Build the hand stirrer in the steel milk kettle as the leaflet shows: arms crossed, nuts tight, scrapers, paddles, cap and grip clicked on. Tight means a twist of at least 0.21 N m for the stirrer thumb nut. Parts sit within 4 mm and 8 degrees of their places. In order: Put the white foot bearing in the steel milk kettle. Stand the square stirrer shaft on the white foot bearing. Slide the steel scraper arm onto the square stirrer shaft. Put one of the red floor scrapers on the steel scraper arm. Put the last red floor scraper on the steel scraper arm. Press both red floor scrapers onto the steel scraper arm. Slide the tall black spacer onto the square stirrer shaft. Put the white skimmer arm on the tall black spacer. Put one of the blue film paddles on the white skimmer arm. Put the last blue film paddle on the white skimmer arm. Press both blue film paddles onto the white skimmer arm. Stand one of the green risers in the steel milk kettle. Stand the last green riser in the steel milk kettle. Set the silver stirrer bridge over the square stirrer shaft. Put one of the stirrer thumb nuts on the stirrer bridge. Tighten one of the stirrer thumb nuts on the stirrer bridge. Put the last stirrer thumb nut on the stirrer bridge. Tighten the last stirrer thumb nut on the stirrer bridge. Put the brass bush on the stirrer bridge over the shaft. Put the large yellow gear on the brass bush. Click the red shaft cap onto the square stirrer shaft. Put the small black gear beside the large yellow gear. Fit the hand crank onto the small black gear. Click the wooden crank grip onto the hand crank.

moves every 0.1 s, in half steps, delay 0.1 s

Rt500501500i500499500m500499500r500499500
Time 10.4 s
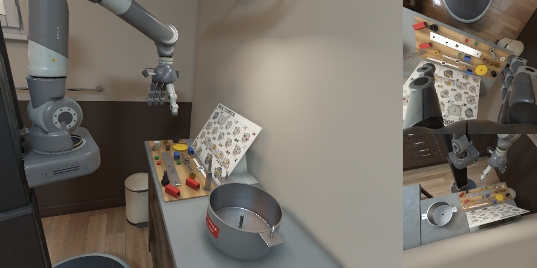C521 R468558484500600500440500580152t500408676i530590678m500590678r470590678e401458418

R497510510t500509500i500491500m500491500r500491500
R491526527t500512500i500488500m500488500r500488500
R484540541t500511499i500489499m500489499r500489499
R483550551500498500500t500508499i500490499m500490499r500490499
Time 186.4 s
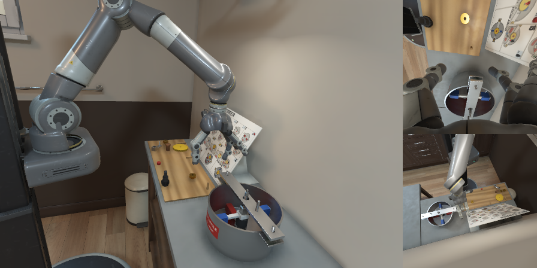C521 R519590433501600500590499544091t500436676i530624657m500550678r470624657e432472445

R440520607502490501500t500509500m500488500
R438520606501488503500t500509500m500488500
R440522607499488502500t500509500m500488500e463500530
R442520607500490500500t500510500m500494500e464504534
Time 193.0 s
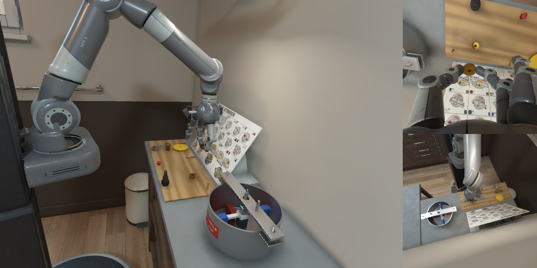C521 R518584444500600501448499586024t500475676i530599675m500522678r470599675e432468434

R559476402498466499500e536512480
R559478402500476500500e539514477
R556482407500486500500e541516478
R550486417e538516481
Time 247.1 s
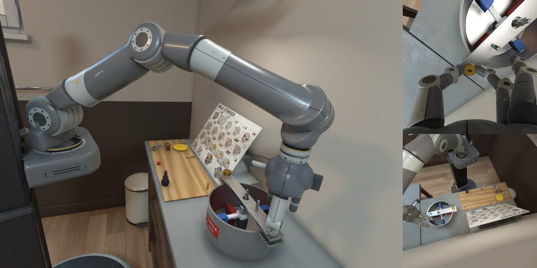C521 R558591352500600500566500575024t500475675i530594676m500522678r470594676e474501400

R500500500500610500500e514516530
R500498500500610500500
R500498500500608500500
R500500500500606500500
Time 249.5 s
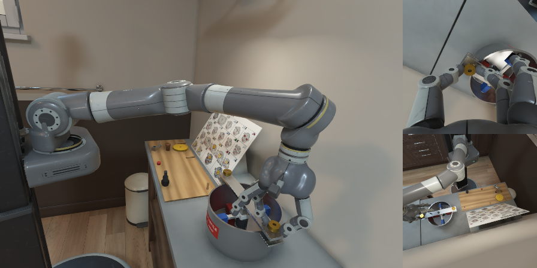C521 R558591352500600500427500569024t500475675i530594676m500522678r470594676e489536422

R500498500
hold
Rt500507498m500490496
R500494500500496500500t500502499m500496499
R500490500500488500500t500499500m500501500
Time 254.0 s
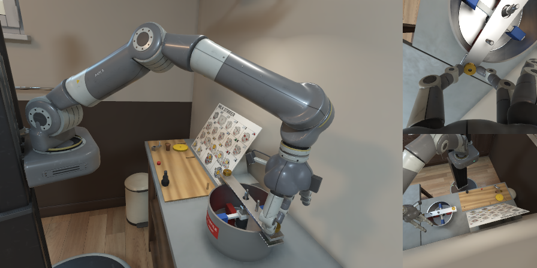C521 R557591352500600500581500558026t500474676i530620661m500524678r470624657e475501402

R500500500500608500500t500509497i500493505r500492506
R498500499500608500500t500509497i500493505m500484495r500492506e514520528
R498500499500608500500i500496503r500492506
R498500499500608500500r500492505
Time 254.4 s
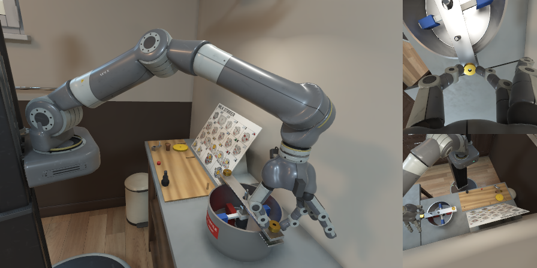C521 R558591352500600500598500479024t500475676i530608670m500523678r470615665e478505407

R498500499500608500500i500501499r500492505
R498500499499608502500r500492505
R498500499499608502500r500492505
R498500499500608500500r500492505e515528526
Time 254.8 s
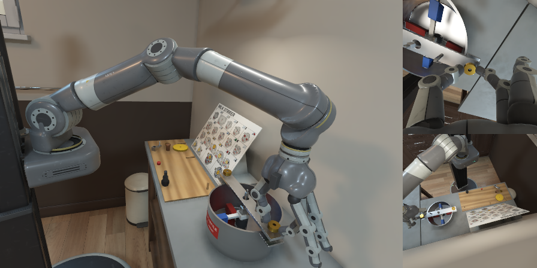C521 R558591352500600500550500413024t500475676i530604673m500523678r470605671e481510412

R498500499500608500500r500493504
R498500499500608500500
R498500499500608500500
R497500501500608500500e512534521
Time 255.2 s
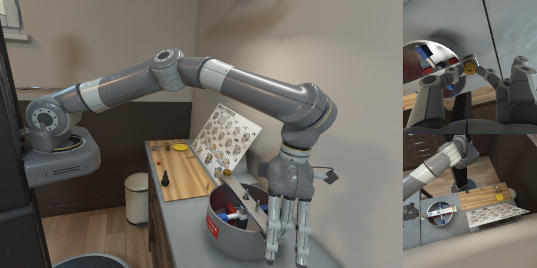C521 R558591351500600500469500405024t500475676i530603673m500522678r470597676e484516416

R497500501500608500500
R498500499500608500500
R500500500500608500500
R500500500500610500500e513542513
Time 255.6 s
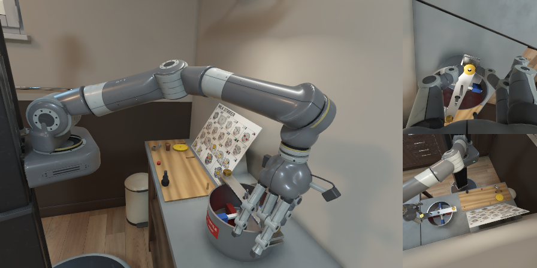C521 R558591351500600500409501460024t500474676i530603673m500522678r470597676e486524420

R499500502500610500500
R500500500500608500500
R500500500500602500500
R500500500500580500500
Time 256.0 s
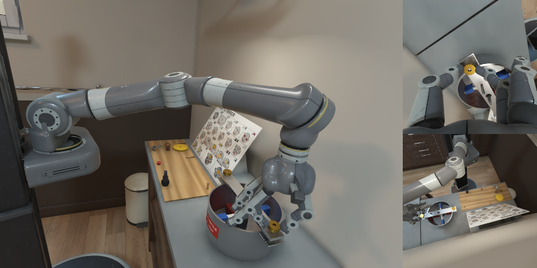C521 R557591351501600500405501532024t500474676i530603673m500522678r470597676e488531422

R500500500500554500500e507524498
R500500500500528500500
hold
hold
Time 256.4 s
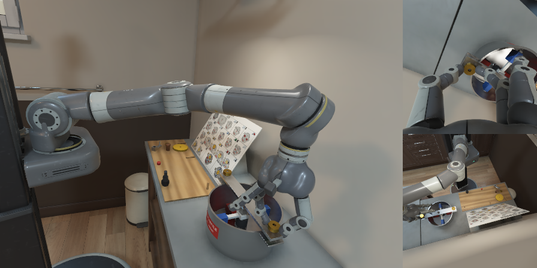C521 R557591352500600500428501570024t500475676i530603673m500522678r470597676e489536422

hold
hold
R500496500500494500500t500505499i500502499m500492498
R500490500500486500500t500501500i500501500m500499500
R500486500500472500500t500498500m500501500
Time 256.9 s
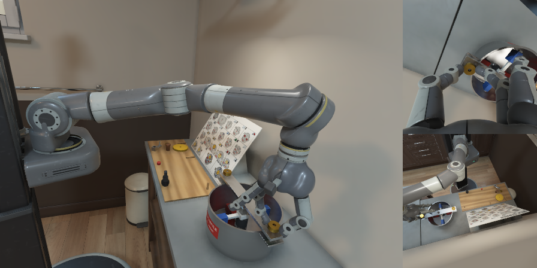C521 R558591352500600500426500567025t500474676i530603673m500523679r470597676e489535422

R498484499500456500500t500497500m500502500
R500490500500430500500t500495500i500499501m500504500
R500494500500404500500i500510494m500505500r500512493e492464493
R500496500500394500500i500513491r500520488
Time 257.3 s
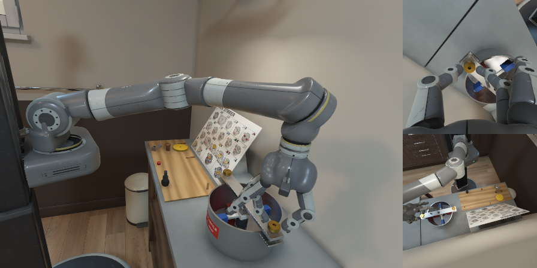C521 R558588352500600500404500529031t500471676i530604673m500525679r470597676e487528421

R500498500500392500500i500514489r500520487
R499498502500390500500i500510492r500513490
R500498500500392500500i500509492r500506495e489468490
R500500500500392500500r500508493
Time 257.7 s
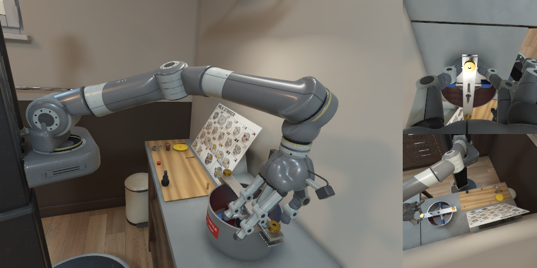C521 R558588352500600500415500448035t500469676i530619662m500528679r470616664e485519418

R500500500500392500500i500505496
R500498500500392500500r500505496
R498498499500394500500r500505496
R499500502500394500500e488474486
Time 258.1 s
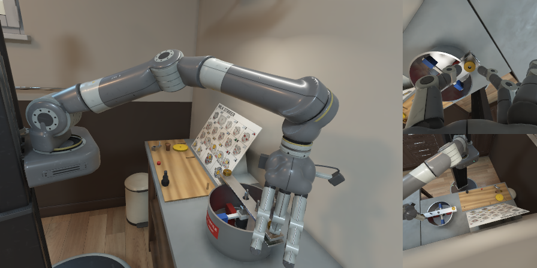C521 R557588351500600500481500402035t500469676i530625656m500528679r470622659e482512414

R499500502500392500500
R500500500500392500500
R500498500500392500500
R498498499500392500500e488480479
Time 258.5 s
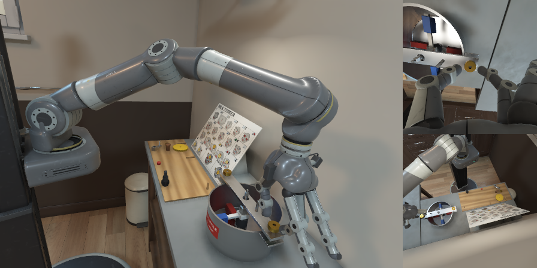C521 R558588352500600500552500414035t500469676i530625657m500528679r470623658e480508411

R500500500500392500500
R500500500500392500500
R500498500500392500500
R500498500500392500500
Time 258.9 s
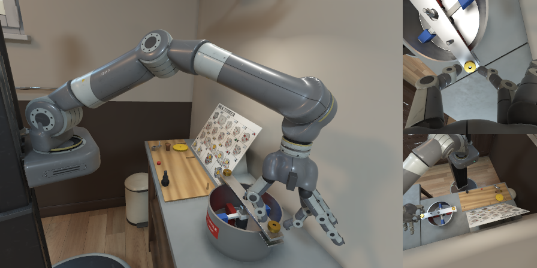C521 R558588351500600500600500492035t500469676i530625657m500528679r470623658e476502404

R498500499500394500500e492488480
R500502500500394500500
R499506502500392500500
R500508500500392500500
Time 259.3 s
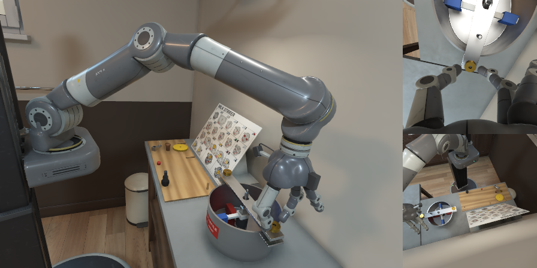C521 R558588352500600500573500568035t500469676i530625657m500528679r470623658e473499399

R501510498500396500500
R500512500500418500500
R500510500500446500500
R500506500500474500500
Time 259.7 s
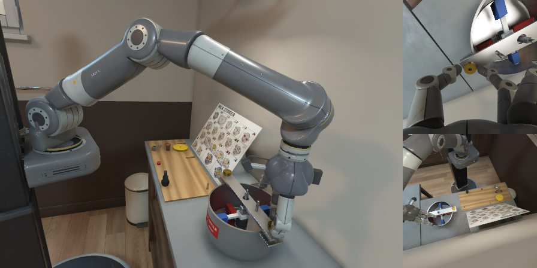C521 R558590351500600500512500599035t500469676i530625657m500528679r470623658e472498395

hold
R499500502
hold
R500498500500502500500t500505500m500495500
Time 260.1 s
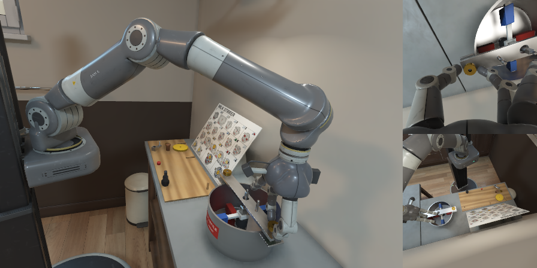C521 R557591352500600500505500600035t500469676i530625657m500528679r470623658e472498395

R500500500500506500500m500494500
R500500500500514500500t500505500m500494500
R500500500500526500500t500505500m500495500
R500500500500544500500t500502499m500496498r500501499
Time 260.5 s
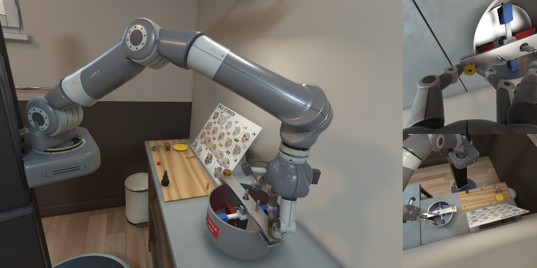C521 R558591351500600500513500599027t500474676i530625657m500524679r470623658e472498395

R500500500500572500500t500505498i500497502m500490496r500499501e510508522
R500500500500596500500t500508497i500493506m500485494r500495504
R500500500500606500500t500509497i500493506m500484494r500491507
R498498499500608500500i500492506r500492507
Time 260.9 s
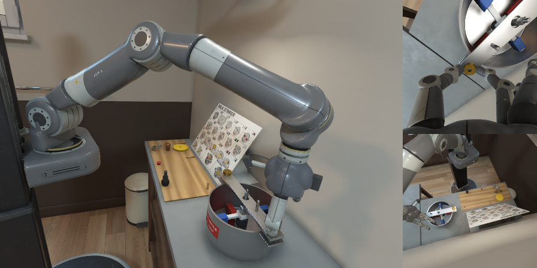C521 R558591352500600500567500574024t500475676i530621660m500522678r470619662e474500400

R498498499500610500500t500509497i500492506m500485495r500492506
R498498499500608500500i500492506r500492505
R498498499500608500500i500492505r500495503e514518528
R498500499500608500500i500492505
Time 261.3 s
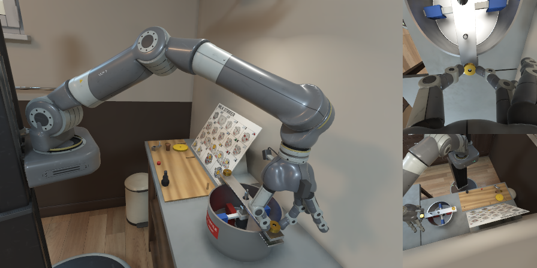C521 R558591352500600500600500500024t500475675i530611668m500523678r470606671e477504406

R498498499500608500500i500492505r500504498
R498498499500608500500i500492505
R498500499500608500500
R498500499500608500500e515528526
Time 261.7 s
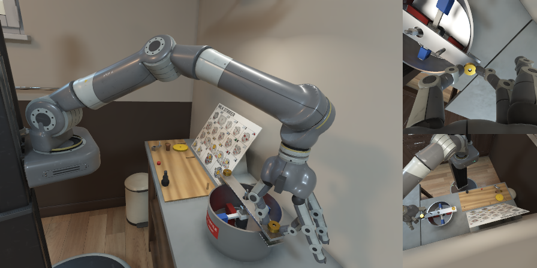C521 R558591351500600500574500433024t500475675i530603673m500522678r470606671e479507409

R498498499500608500500i500499500r500499500
R498500499500610500500
R498500499500608500500r500497502
R498498499500608500500i500498501r500495503
